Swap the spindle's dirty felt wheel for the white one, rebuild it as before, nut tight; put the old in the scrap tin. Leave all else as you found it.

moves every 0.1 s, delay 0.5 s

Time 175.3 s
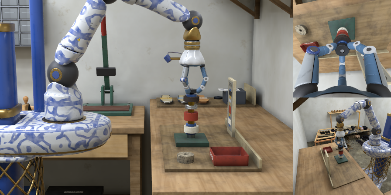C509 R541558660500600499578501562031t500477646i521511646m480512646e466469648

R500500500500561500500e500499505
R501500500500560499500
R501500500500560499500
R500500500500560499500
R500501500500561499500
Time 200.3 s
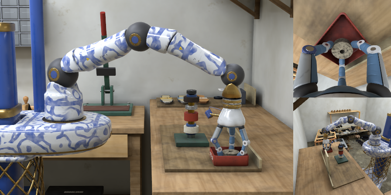C509 R567602600500600500597500526050t500467646i529517646m471516646e495509622

Rt500510497i488492496m512494496
R500501500t500503499i496497499m504498499
R500500500t500499500i500501500m499500500
Rt500499500i501501500m499500500
R500499500t500498500i501501500m499501500
Rt500498500i502501500m498501500
R500497500t500496500i503502500m497502500
R500492500t500497500
R500486500i502501500
R500478500t500499500
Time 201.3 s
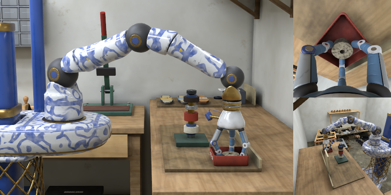C509 R567602600500600500597500526055t500465646i531518646m469517646e495509622

R500471500
R500465500t500499500
R498461500
R492455500
R485453500
R475461499
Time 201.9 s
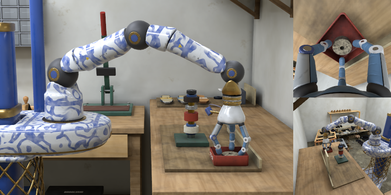C509 R567593600500600500597500525061t500462646i533520646m466519646e493505623

R469473499e471467499
R473486499
R482495499
R491499500
hold
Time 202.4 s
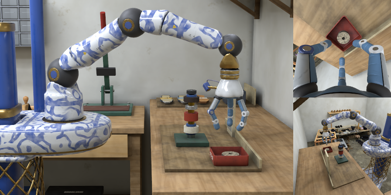C509 R563573600501600499597500526062t500461646i533520646m466519646e485492624

R498500500
hold
hold
hold
hold
